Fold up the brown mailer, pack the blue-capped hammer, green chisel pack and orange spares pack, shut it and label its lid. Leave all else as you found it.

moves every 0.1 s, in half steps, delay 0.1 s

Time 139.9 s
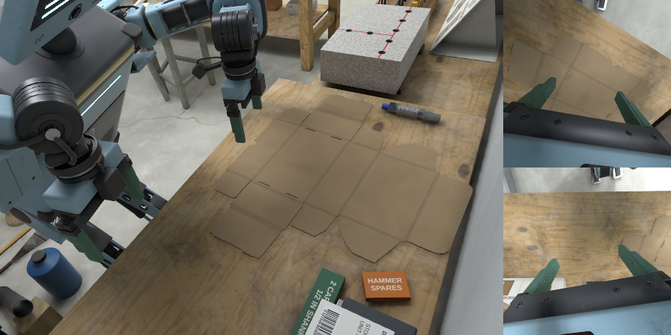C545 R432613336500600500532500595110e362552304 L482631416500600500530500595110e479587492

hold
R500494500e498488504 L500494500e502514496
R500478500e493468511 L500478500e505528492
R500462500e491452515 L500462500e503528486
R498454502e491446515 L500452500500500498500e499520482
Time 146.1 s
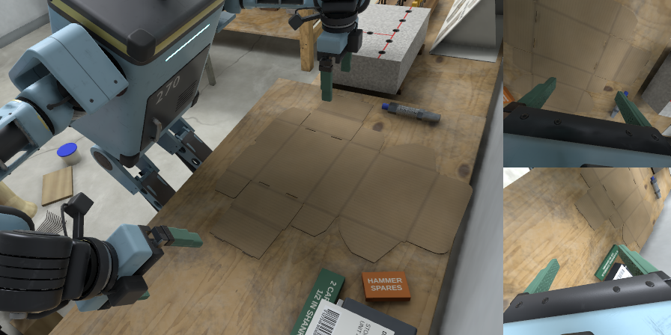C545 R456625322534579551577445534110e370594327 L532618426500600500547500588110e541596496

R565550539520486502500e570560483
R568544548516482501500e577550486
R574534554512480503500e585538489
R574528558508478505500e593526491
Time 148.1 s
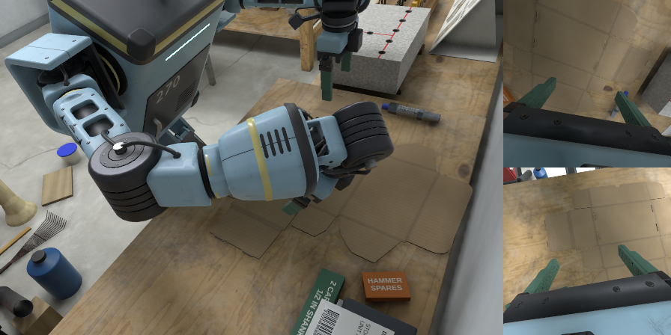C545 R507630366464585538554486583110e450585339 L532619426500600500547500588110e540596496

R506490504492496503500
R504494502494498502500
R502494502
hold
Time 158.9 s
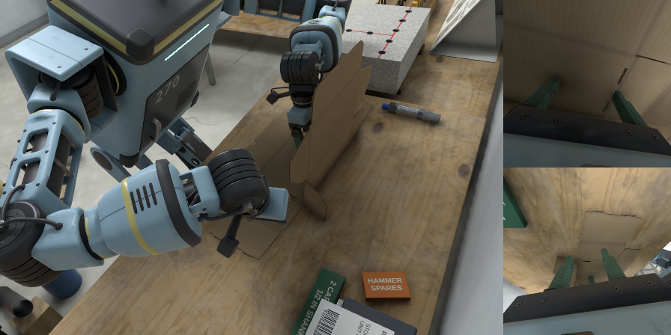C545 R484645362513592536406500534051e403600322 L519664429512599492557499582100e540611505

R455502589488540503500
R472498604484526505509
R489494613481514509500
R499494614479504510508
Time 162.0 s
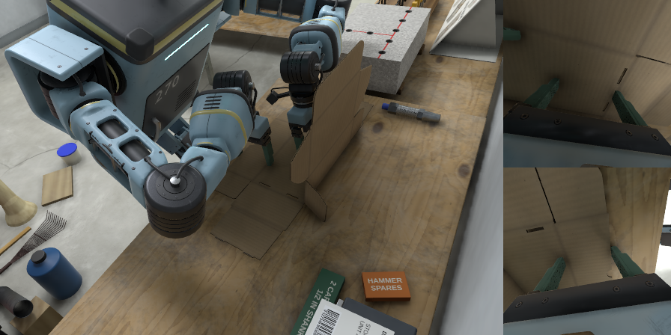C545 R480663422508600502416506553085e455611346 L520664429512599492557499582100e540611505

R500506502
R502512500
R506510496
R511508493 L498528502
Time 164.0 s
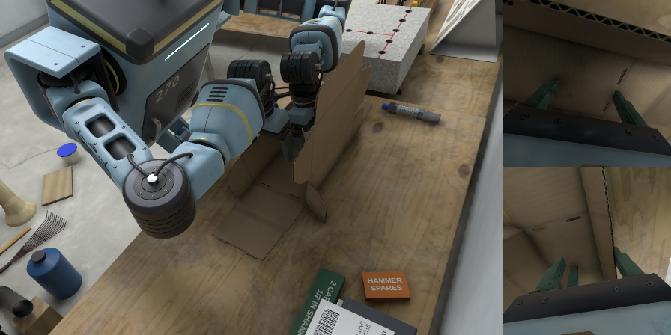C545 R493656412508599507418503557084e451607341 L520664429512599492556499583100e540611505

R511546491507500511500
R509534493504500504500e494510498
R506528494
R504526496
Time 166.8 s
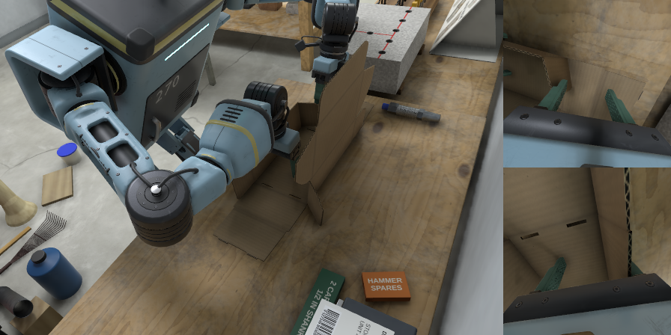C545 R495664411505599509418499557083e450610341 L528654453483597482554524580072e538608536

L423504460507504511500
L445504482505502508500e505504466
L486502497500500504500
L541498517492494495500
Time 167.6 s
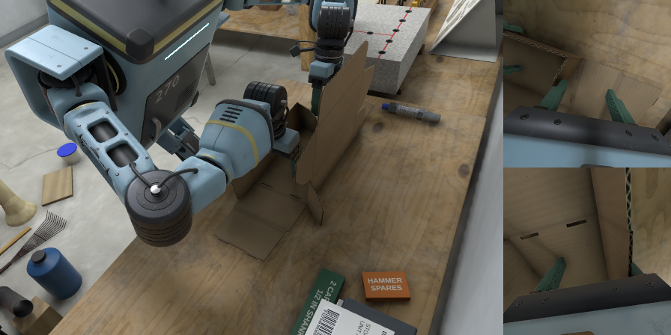C545 R495664411505599509418499557083e450610341 L531652454483596476541529587072e536607545

L582502531494446520500e482490545
L588504509494446520500e492494519
L593506491497450516500e502502494
L591512465497468510500e515510461
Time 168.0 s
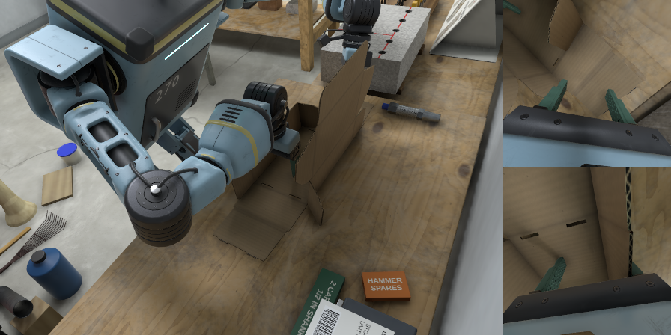C545 R495664411505599509418499557083e450610341 L549653460482592465500536593072e534606550

L579514444498486504500e523512436
L531516434500496502500e521512435
L481516440
L447514484496506496500
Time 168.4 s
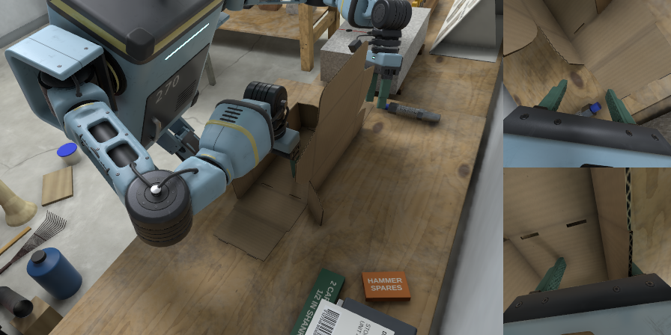C545 R495664411505599509418499557083e450610341 L560655449482591462488536592072e538609538

L432510527493512489500
L431506537495520482500
L434502519498528472500
L442498493505534466500
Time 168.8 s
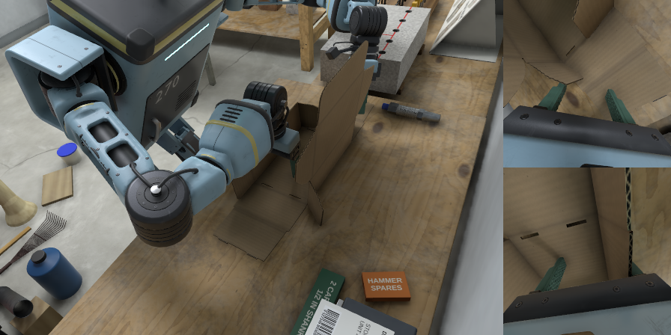C545 R495664411505599509418499557083e450610341 L546657452488591461503540592072e534609549

L452496472509536465500
L464496447507538464500e523494438
L474496428505538466500
L495496415500532470500
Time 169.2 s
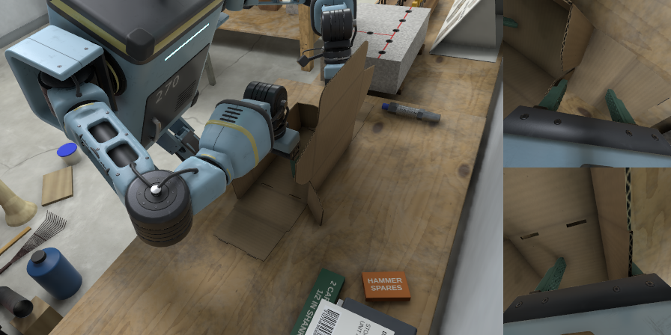C545 R495664411505599509418499557083e450610341 L536655445503594466537530588072e538609537

L513496415498526478500
L517498443497514488500
L507500485498504498500
L501496538506502506500
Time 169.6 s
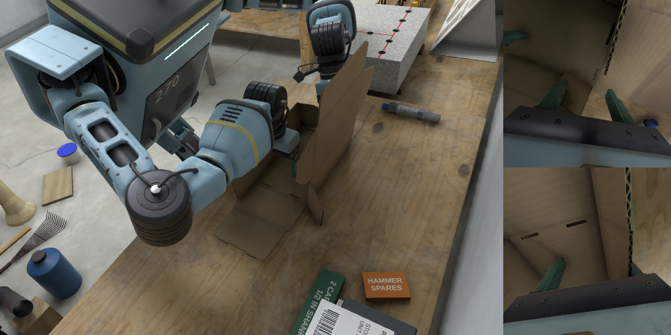C545 R495664411505599509418499557083e450610341 L537655431511593465554524580072e540609526

L500494578513504513500
L509498593519506516500
L517508594523506516516e489480559
L525518588523504512500e490480547
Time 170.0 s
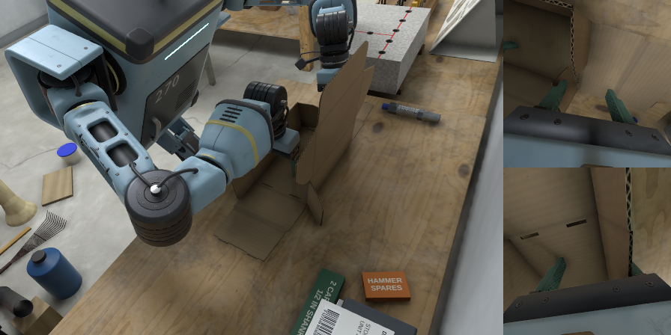C545 R495664411505599509418499557083e450610341 L537654445503596472555522581072e539607536

L532526581525502508531
L533530567524502504500
L530526551520502502500
L518518529
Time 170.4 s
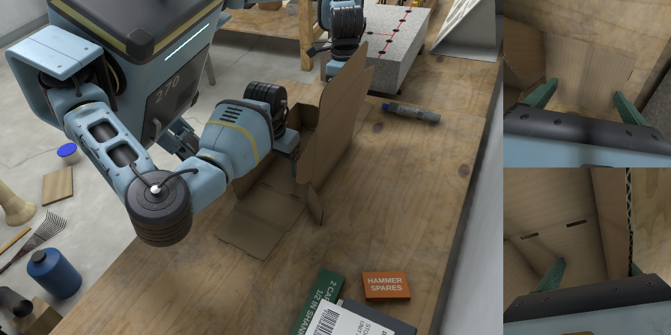C545 R495664411505599509418499557083e450610341 L543659463496599491556510582104e537604545

L509508509504500500500
hold
hold
L502500498
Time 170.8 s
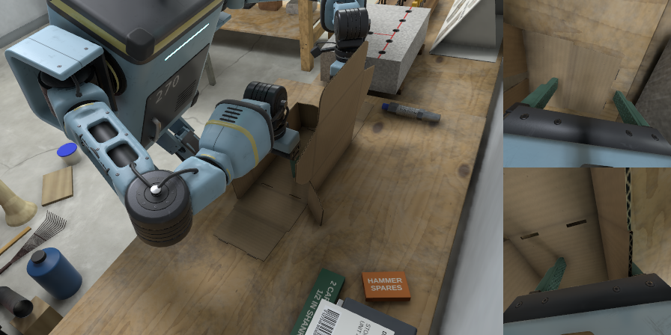C545 R495664411505599509418499557083e450610341 L544660466496600494556507583104e536605545

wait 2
L502502498
L502504496
L504504496
hold
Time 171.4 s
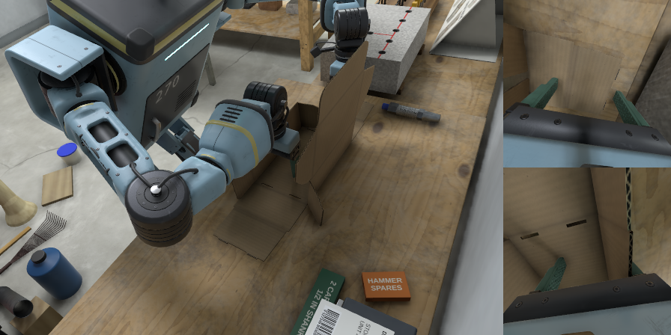C545 R495664411505599509418499557083e450610341 L544660466496600494556507583104e536605545

hold
hold
L502516494
L503528490502498502500
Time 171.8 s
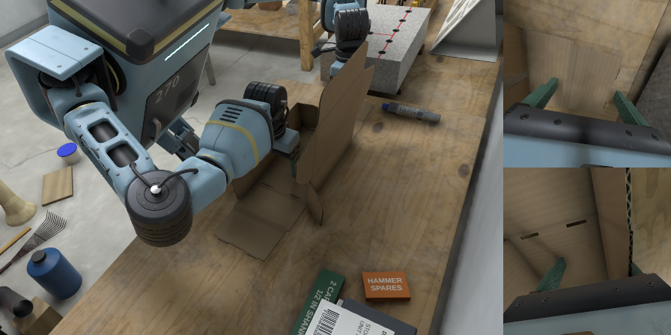C545 R495664411505599509418499557083e450610341 L545661465496600494556507583104e537605544

L503526492
L502514494500500500500
L499508492
L497506490
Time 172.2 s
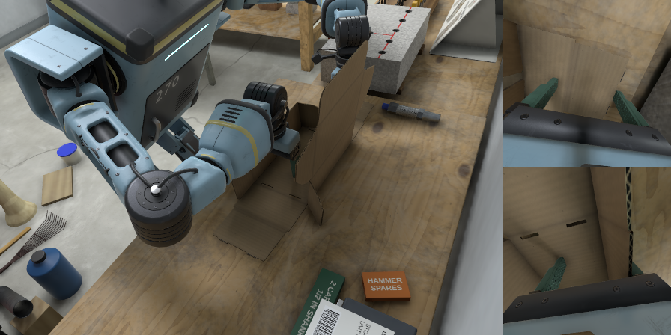C545 R495664411505599509418499557083e450610341 L545664465497600495555506583105e537607543

L497500490
L499494492
L502494498
L504500502
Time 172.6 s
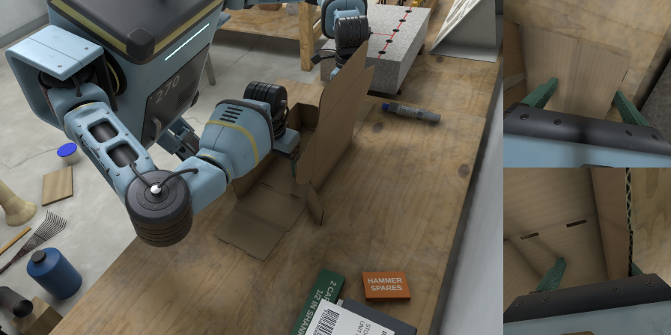C545 R495664411505599509418499557083e450610341 L544663464496600495555506583105e537607542

L504508502
L504512498
L500508494
L499506490
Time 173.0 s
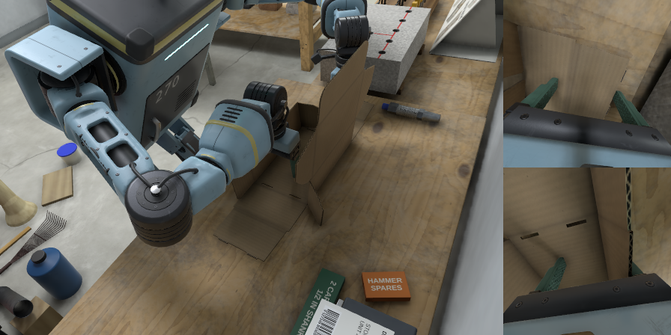C545 R495664411505599509418499557083e450610341 L544664464496600495555506583104e537607543

L497502490
L499494492
L497476492491500507500
L495456488485500511500
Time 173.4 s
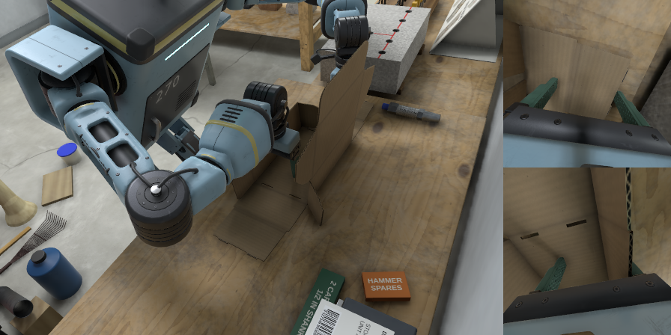C545 R495664411505599509418499557083e450610341 L544662464495600494555508583105e537606543

L489444481481502513500e496480520
L482438471479502514500e499478512
L473440458477500516500
L464446445475502518500
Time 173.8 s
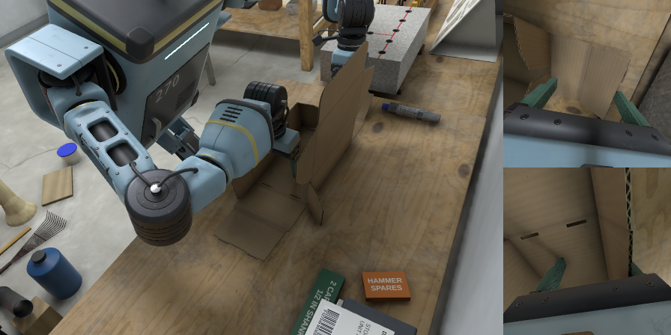C545 R495664411505599509418499557083e450610341 L541649459486597480553524581104e537602545

L463448441470502520500
L461444439468500522500
L459442435466500523500
L457448432466500525500
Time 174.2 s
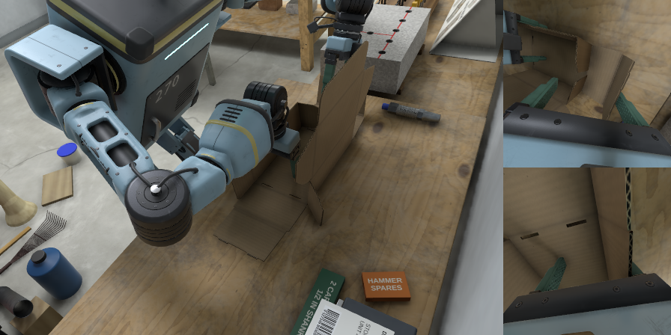C545 R495664411505599509418499557083e450610341 L532636446473587459549549572104e537603543

L464478443466500525500
L475514460468500522500e489534511
L490542479477500516500
L500552494487500509500
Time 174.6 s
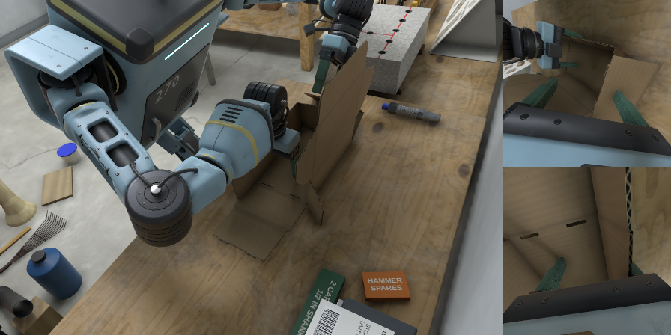C545 R495664411505599509418499557083e450610341 L527636438462573443540569560104e536608543

L506538502
L509528507
L526506532
L545496560498500502500
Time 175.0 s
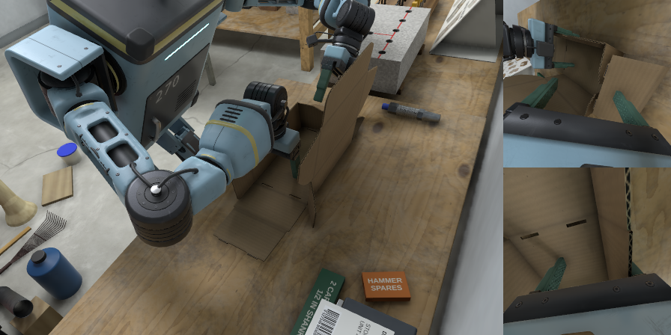C545 R495664411505599509418499557083e450610341 L529641442460570441539571558104e533612548

L549512566
L542536555
L524556528
L506562500e496514500
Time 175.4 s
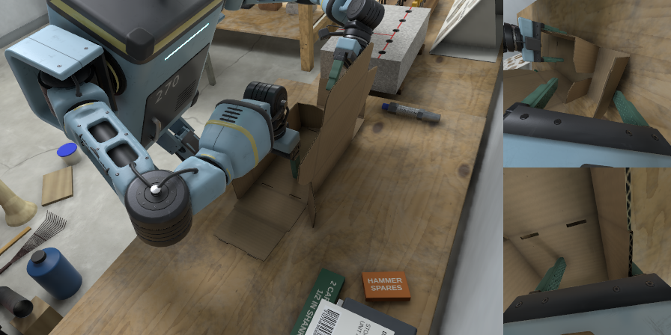C545 R495664411505599509418499557083e450610341 L537648453460569440538572557104e529612556

L488538475
L477504460
L479472464500500502500
L482450471496500504500
